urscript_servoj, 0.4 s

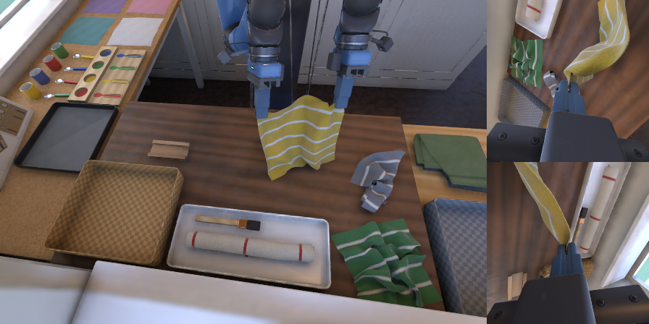R joints -26 14 124 -13 -109 -96, 519 -56 1075, 51 1 -86, 78 41 47, 2. L joints -16 4 138 -9 -112 -67, 470 138 1075, 51 1 -86, -84 -21 -50, 2. Torso joints 736. Base. Camera 916 -19 1540, -47 -12 -87, -13 99 -6
servoj([-0.4521, 0.2391, 2.1708, -0.2298, -1.9096, -1.6732]) # right
rq_move(250) # right
servoj([-0.2778, 0.0664, 2.4072, -0.1582, -1.9509, -1.1774]) # left
rq_move(248) # left
set_torso([0.736])
set_base([0.000, 0.000, 0.0000])

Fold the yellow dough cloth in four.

servoj([-0.3684, 0.2192, 2.3200, -0.2170, -1.9270, -1.5067]) # right
rq_move(255) # right
servoj([-0.3662, 0.1696, 2.3898, -0.2431, -1.9441, -1.2759]) # left
rq_move(255) # left
set_base([0.000, 0.000, 0.0004])
